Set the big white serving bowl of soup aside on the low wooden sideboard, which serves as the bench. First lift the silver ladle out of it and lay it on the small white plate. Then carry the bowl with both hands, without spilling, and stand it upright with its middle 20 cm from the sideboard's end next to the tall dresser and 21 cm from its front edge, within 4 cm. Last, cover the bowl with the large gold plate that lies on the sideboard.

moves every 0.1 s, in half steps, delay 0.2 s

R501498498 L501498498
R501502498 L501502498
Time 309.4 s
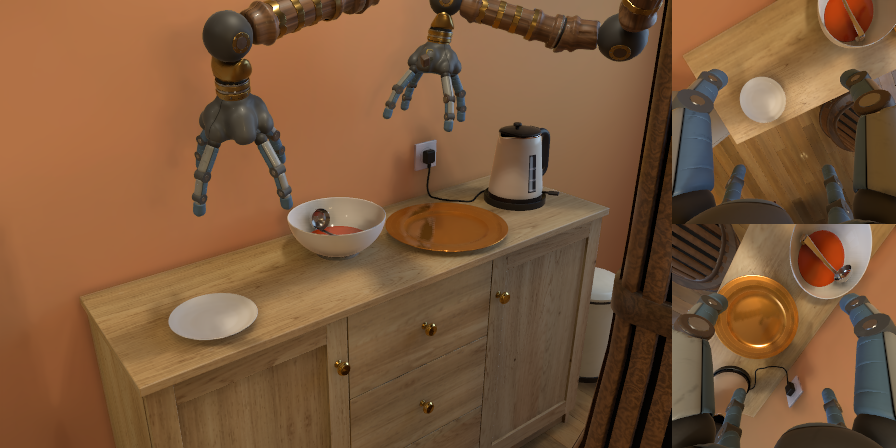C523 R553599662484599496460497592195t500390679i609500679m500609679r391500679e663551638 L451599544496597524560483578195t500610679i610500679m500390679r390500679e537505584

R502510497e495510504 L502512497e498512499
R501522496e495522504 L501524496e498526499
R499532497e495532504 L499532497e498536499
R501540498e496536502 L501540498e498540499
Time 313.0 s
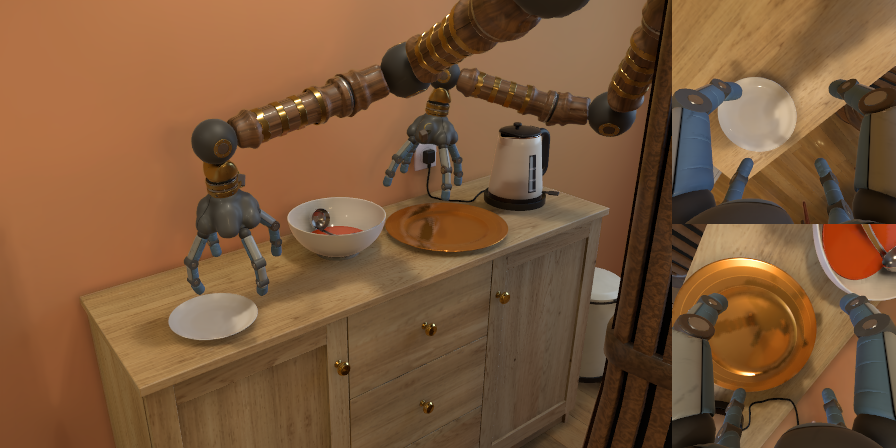C523 R553644662484599496460497592195t500390679i609500679m500609679r391500679e663596638 L444647547504599515580488559159t500592679i587500679m500413679r413500679e534555580

L472510512493532500500t500491500i488500500m500512500r512500500e477510484
L471510514491532499500t500491500i488500500m500512500r512500500
L471510514491530499500t500491500i488500500m500512500r512500500
L472512512491530499500t500491500i488500500m500512500r512500500
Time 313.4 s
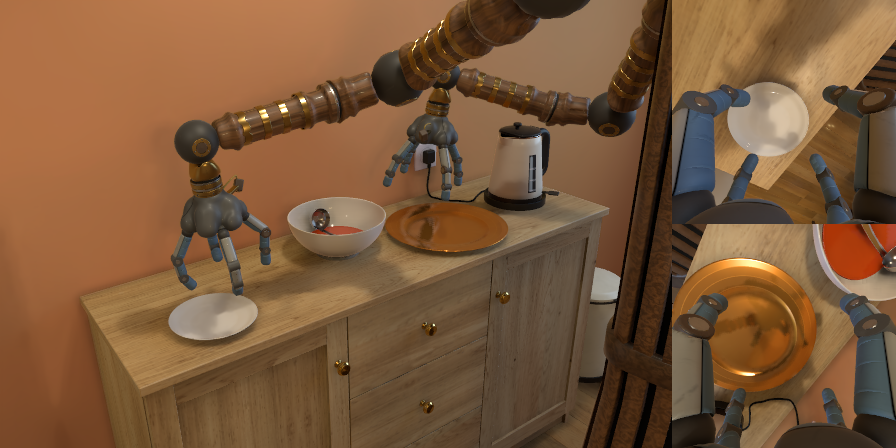C523 R553644662484599496460497592195t500390679i609500679m500609679r391500679e663596638 L437650550509599507592489538135t500582679i573500679m500427679r427500679e529559576

L472510512493532500500t500491500i488500500m500512500r512500500
L472510512493532500500t500490500i495500500m500505500r505500500
L474512514491530499500t500488500i495500500m500505500r505500500
L474514514491528499500t500488500i496500500m500504500r504500500
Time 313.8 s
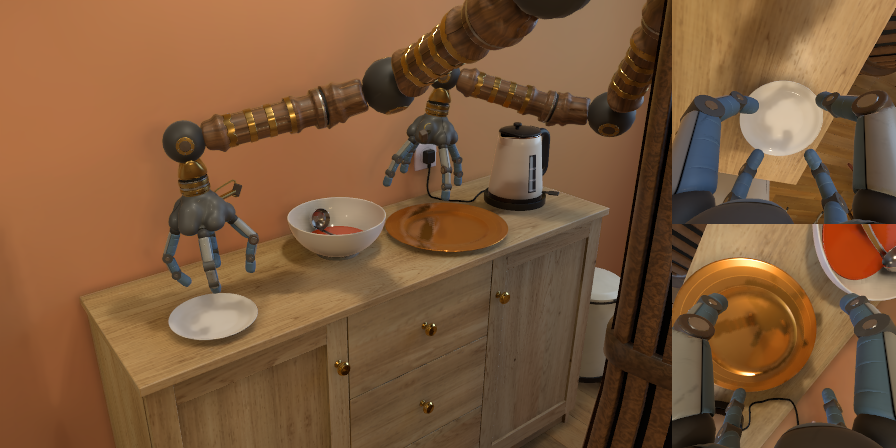C523 R553644662484599496460497592195t500390679i609500679m500609679r391500679e663596638 L431652553511599497598489515110t500570679i559500679m500441679r441500679e525561572

L471518514496526499500t500498499i496500499m500504499r504500499
L472522512496522499500t500493498i485500497m500515497r515500497e464498475
L475526512497514501500t500495500i499500500m500501500r501500500e464496475
L478526511499508502500t500494499i494500499m500506499r506500499
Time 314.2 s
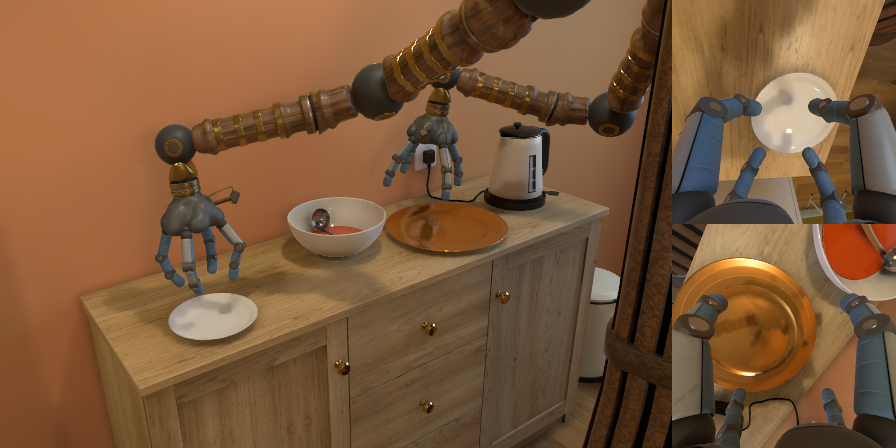C523 R553644662484599496460497592195t500390679i609500679m500609679r391500679e663596638 L424657556511599488599488495095t500560679i555500679m500445679r445500679e519563567

L484524506499504502500t500499501i506500501m500493501r493500501
L489516502
L494508501502500501500i505500501m500495501r495500501
hold
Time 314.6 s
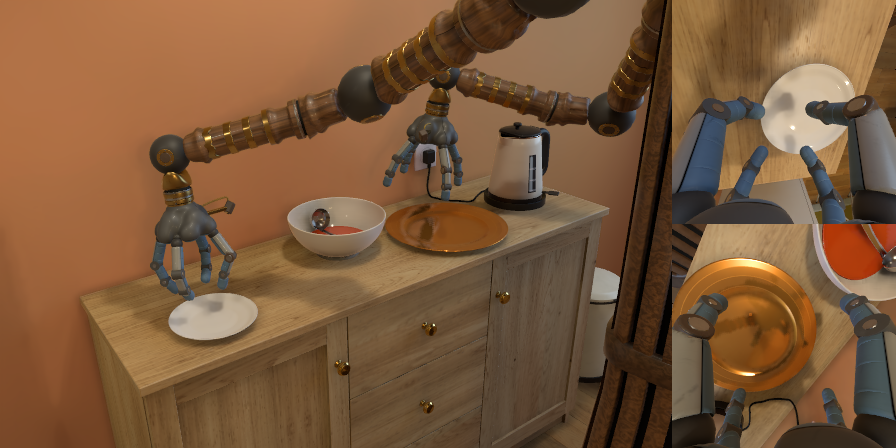C523 R553644662484599496460497592195t500390679i609500679m500609679r391500679e663596638 L419662559511598486599487489086t500555678i551500678m500449678r449500678e513563562

hold
hold
L503498499
hold
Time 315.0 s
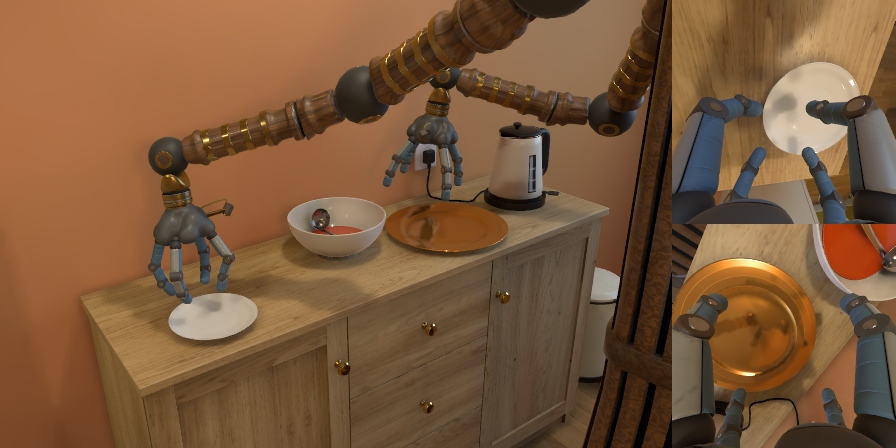C523 R553644662484599496460497592195t500390679i609500679m500609679r391500679e663596638 L419663559511598486599488489090t500555679i554500679m500445679r445500679e511563561

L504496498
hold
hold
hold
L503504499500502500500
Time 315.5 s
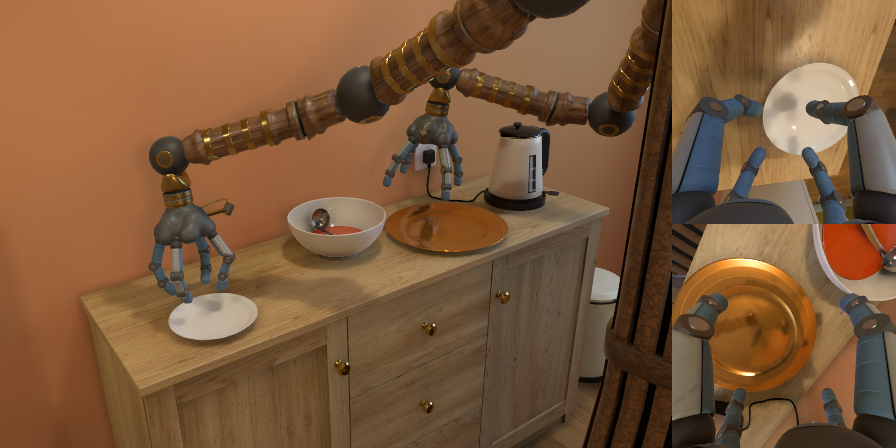C523 R553644662484599496460497592195t500390679i609500679m500609679r391500679e663596638 L419663559511599486599488489090t500555679i554500679m500445679r445500679e512563562

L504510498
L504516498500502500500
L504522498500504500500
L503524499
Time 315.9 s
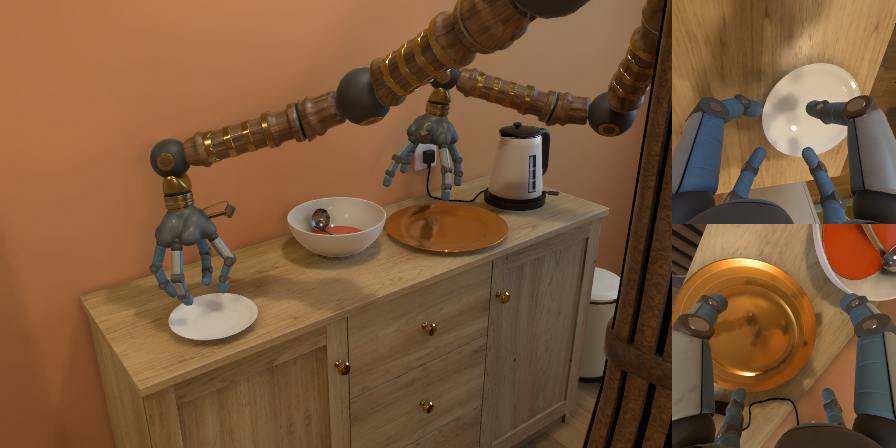C523 R553644662484599496460497592195t500390679i609500679m500609679r391500679e663596638 L419665559511598486599488488090t500555679i554500679m500445679r445500679e512564561

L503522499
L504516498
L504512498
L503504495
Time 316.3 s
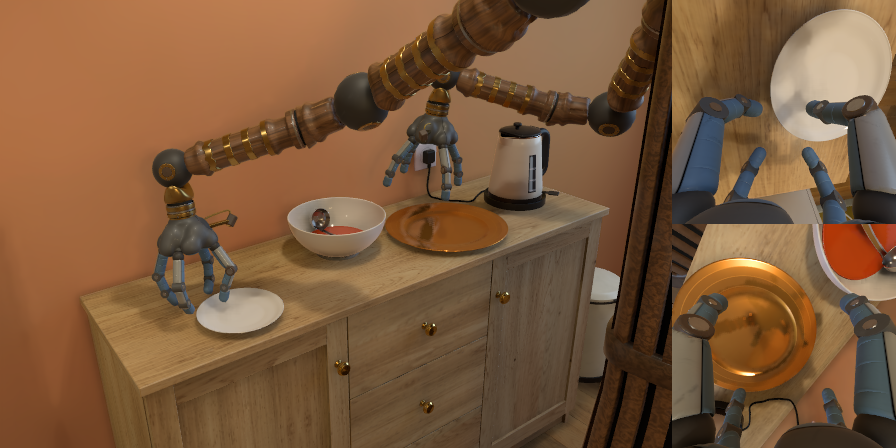C523 R553644662484599496460497592195t500390679i609500679m500609679r391500679e663596638 L420670559511598486598487486090t500555679i554500679m500445679r445500679e511566558

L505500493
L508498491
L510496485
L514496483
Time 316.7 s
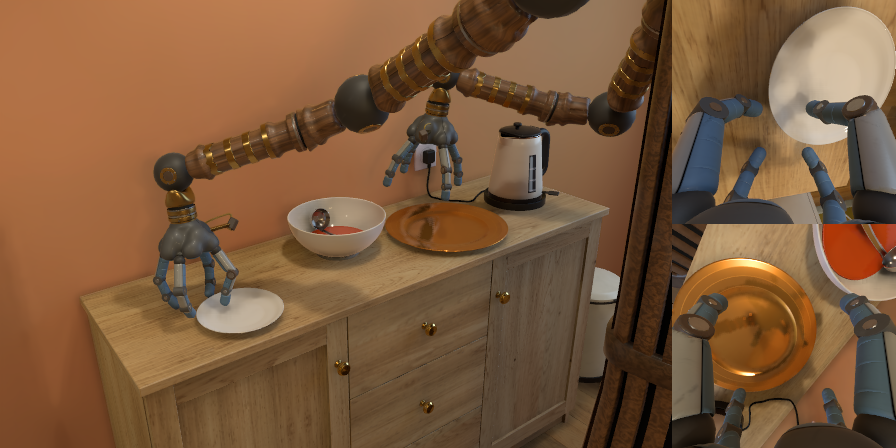C523 R553644662484599496460497592195t500390679i609500679m500609679r391500679e663596638 L420672558510598486598488486090t500555679i554500679m500445679r445500679e511567558

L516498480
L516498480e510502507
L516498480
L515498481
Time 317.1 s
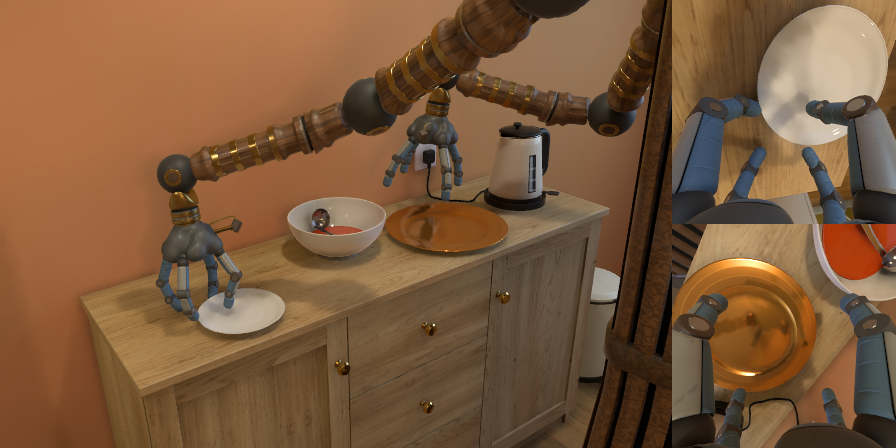C523 R553644662484599496460497592195t500390679i609500679m500609679r391500679e663596638 L423671555510598486598488486090t500555679i555499679m500445679r445500679e515569560

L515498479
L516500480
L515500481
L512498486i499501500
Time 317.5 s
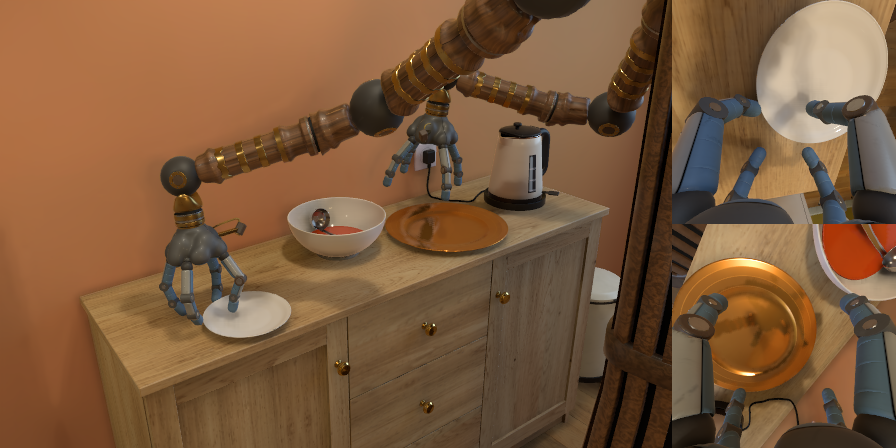C523 R553644662484599496460497592195t500390679i609500679m500609679r391500679e663596638 L426671550510599486598488486090t500555679i555499679m500445679r445500679e518570561

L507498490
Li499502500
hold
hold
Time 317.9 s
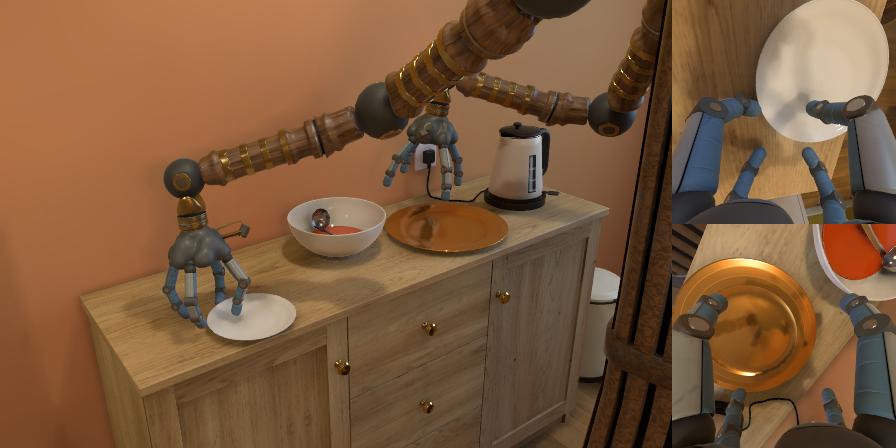C523 R553644662484599496460497592195t500390679i609500679m500609679r391500679e663596638 L428671548510598486598488486090t500555679i555500679m500445679r445500679e521571562

L502494501
L502490501
L499480502i500499500
L498466503
L503452507501500503500e506482519
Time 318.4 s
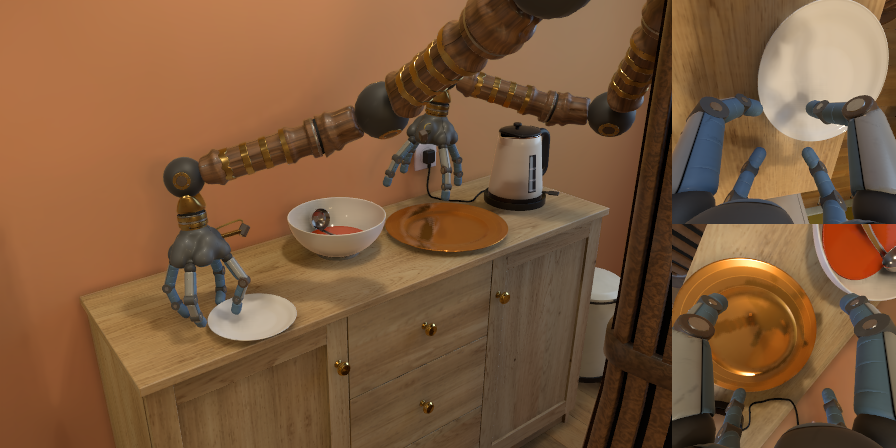C523 R553644662484599496460497592195t500390679i609500679m500609679r391500679e663596638 L428671548510598486598488486090t500555679i554501679m500445679r445500679e521571562

L510446507499502504500e522482527
L525446505498504511500
L543452505497504515500
L559468506495504518500
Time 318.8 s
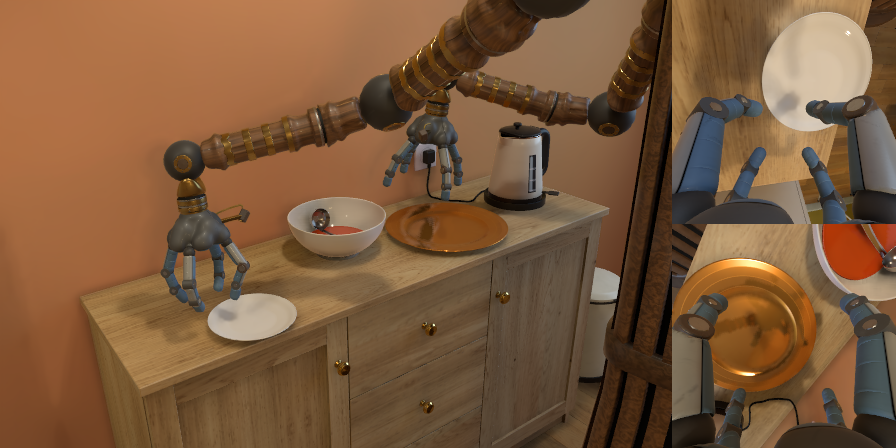C523 R553644662484599496460497592195t500390679i609500679m500609679r391500679e663596638 L428661550508599486598490486090t500555679i554500679m500445679r445500679e524568567

L568482507494506523500e617524527
L570494507493508524500e623504533
L571498505492508526500e621482539
L573504506493506524500e621482529
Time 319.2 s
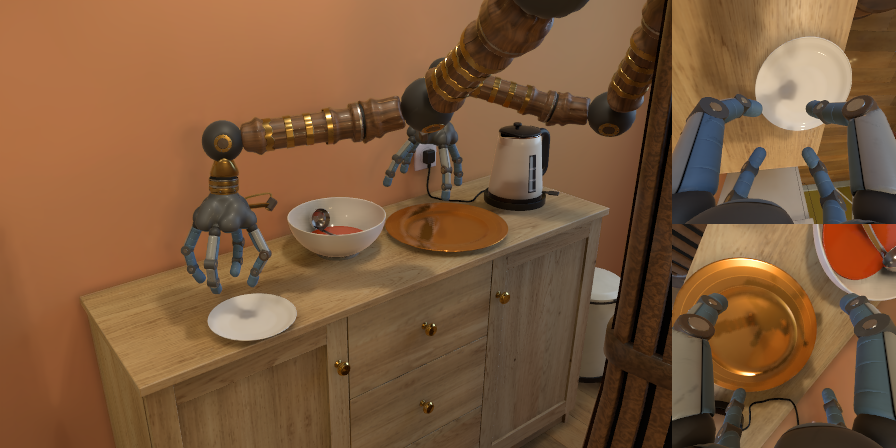C523 R553644662484599496460497592195t500390679i609500679m500609679r391500679e663596638 L439654551493598484598504482090t500555679i554500679m500445679r445500679e548572574

L576512506494506523500e621504503
L570518504494506520500e612522482
L555522501495504514500
L539524500497502508500
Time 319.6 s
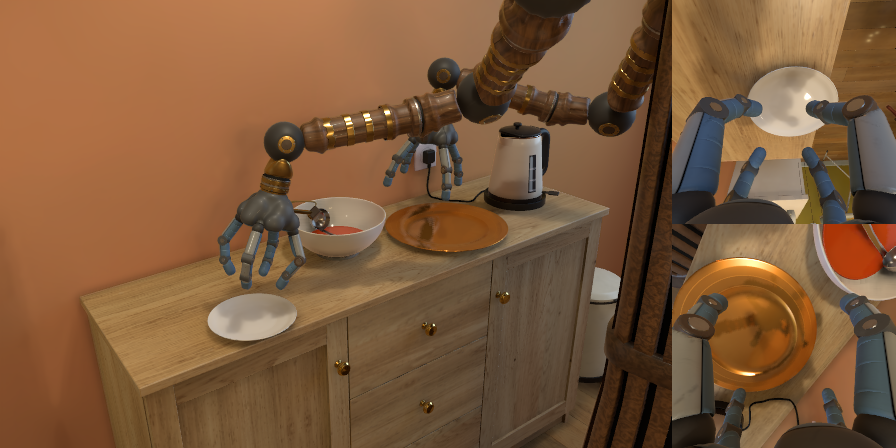C523 R553644662484599496460497592195t500390679i609500679m500609679r391500679e663596638 L455654553472594480594523476090t500555679i554500679m500445679r445500679e576571580

L524524500
L514520500
hold
hold
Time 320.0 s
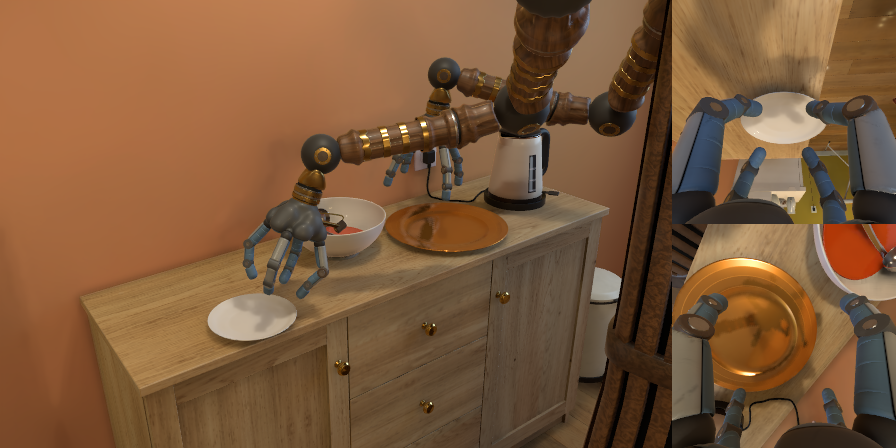C523 R553644662484599496460497592195t500390679i609500679m500609679r391500679e663595638 L464659554465591479592529473090t500555679i554500679m500445679r445500679e591575575

L501498498
hold
L499502497
L499508497
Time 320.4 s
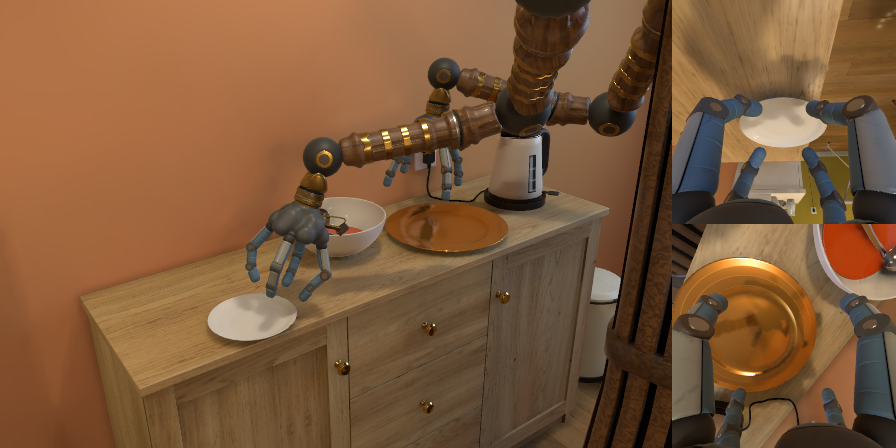C523 R553644662484599496460497592195t500390679i609500679m500609679r391500679e663596638 L465661554465591479592529473090t500555679i554500679m500445679r445500679e591575575

L501514498
L501522498
L499526497
L499528497
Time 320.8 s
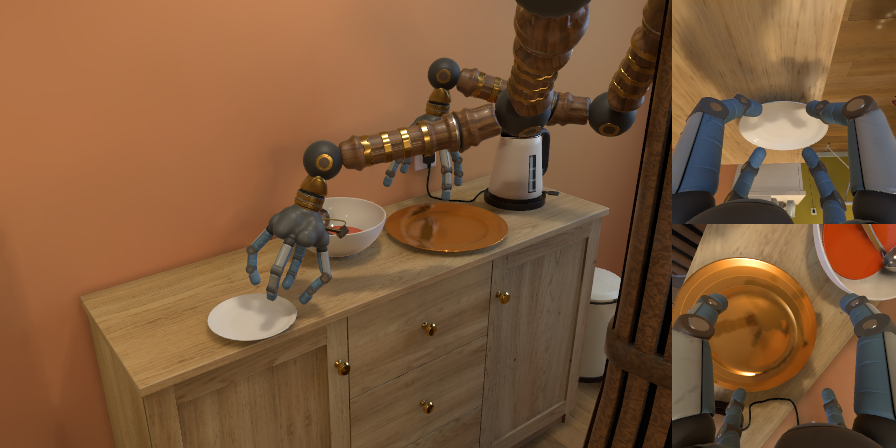C523 R553644662484599496460497592195t500390679i609500679m500609679r391500679e663596638 L465663554465591479592529473090t500555679i554500679m500445679r445500679e591576574

L501524498
L501518498
L499510497
L496504495
